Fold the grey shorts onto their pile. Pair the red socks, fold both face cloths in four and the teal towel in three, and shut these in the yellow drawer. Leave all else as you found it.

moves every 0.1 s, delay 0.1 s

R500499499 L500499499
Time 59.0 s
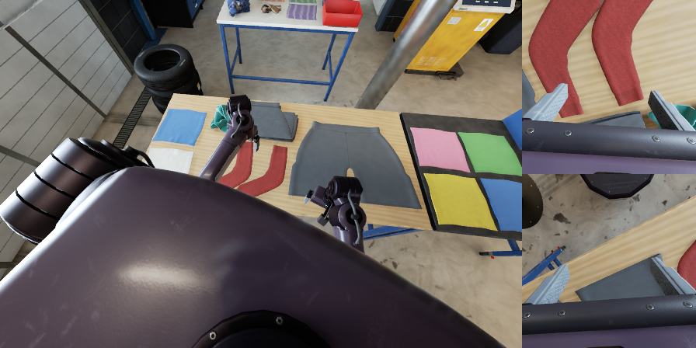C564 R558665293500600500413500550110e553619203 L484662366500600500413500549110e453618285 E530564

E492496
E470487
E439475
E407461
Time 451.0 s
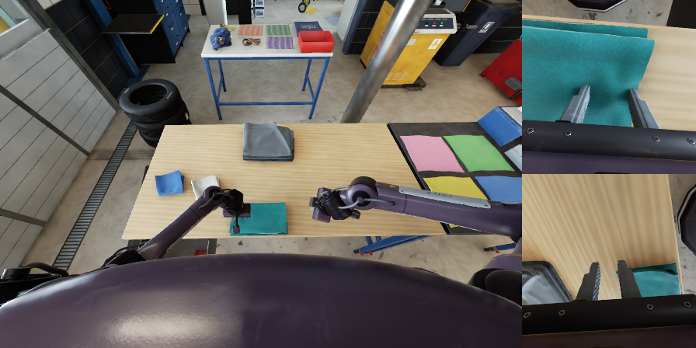C557 R556666319500593538474536410024e623569267 L477699317499600507400499500044e423616254 E500558

L502501499500500500495
L502501499500500499492
L502502499
L501502499500500500495
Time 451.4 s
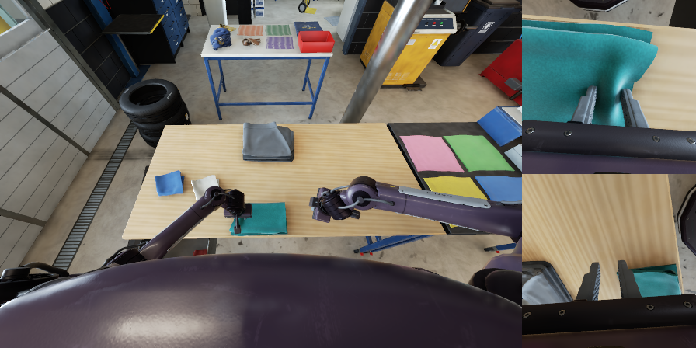C557 R556666319500593538474536410024e623569268 L478699317500600507400500500029e423616255 E500558

L502501499
L502502499500500500494
L502502499
L501502498500500500495
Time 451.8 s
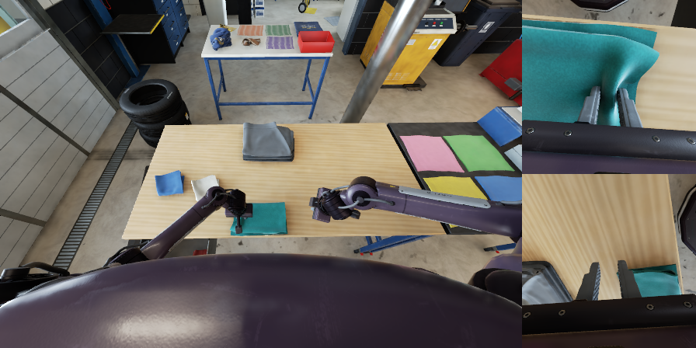C557 R556666319500593538474536410024e623569268 L479699317499600507400499500023e424616255 E500558

L502502498
L502502498500500500491
L505502498500500500491
L506502498500500500493
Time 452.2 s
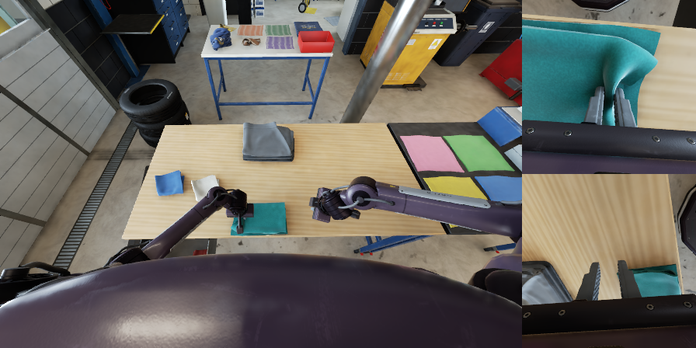C557 R556666319500593538474536410024e623569268 L481699317499600507400499500013e425617255 E500558

L505502498500500500493
L502502498500500500495
L500502498500500500495
L500502498500500499495
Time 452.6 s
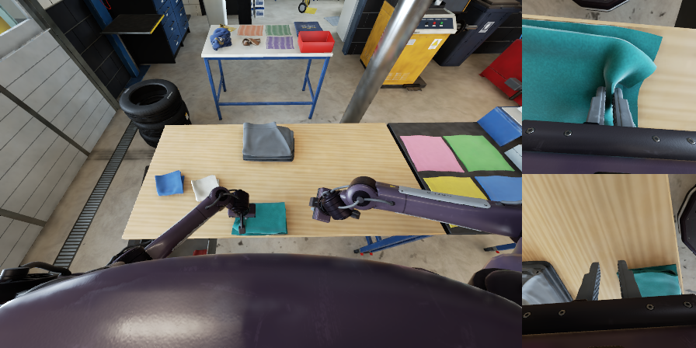C557 R556666319500593538474536410024e623569268 L482699317499600507400499500009e426617256 E500558

hold
hold
L500502498499500500510
hold
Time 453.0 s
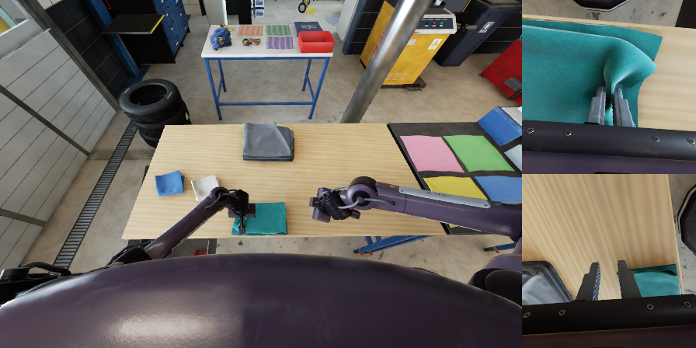C557 R556666319500593538474536410024e623569268 L482699317499600507400499500009e426617256 E500558

L499501498500500500507
L497501498
L496502498500500500514
L495502499
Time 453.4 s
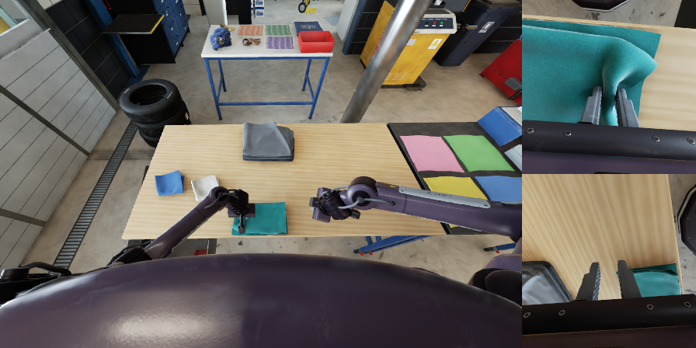C557 R556666319499593538474536410024e623569268 L481699317499600507400499500019e425617255 E500558

L494502498500500500512
L493502498
L493502498500500500522
L493501498
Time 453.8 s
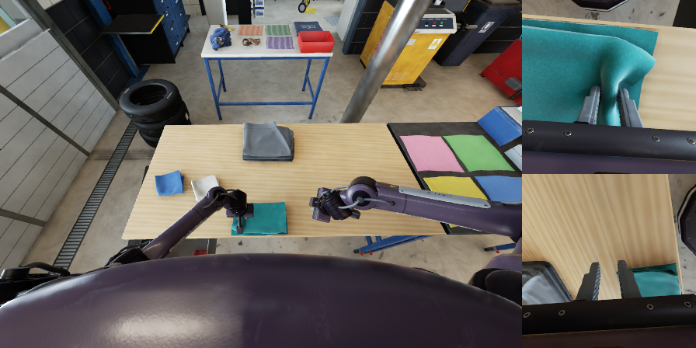C557 R556666319500593538474536410024e623569268 L479699317499600507400499500038e424616255 E500558

L495501498499500500507
L494502498
L495501498500500500507
L494501499
